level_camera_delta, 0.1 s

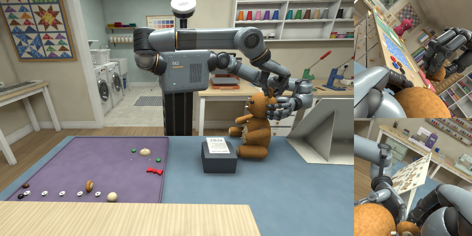R 348 185 622, 10 99 14, 99 -8 -14, 10, tips 17 33 123, 25 61 125, 6 58 124, -14 43 56. L 367 254 675, -99 1 15, 15 -2 99, 96, tips 16 20 119, 28 -93 126, 6 -98 126, -17 -92 121. Base. Camera 469, -1 42 91, 100 2 0

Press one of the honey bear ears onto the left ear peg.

R500501501500499500490t505532486i498479491m500485492r500500500 L500500500500500500488t501465507i499529499m499515500r497504501 B500500500
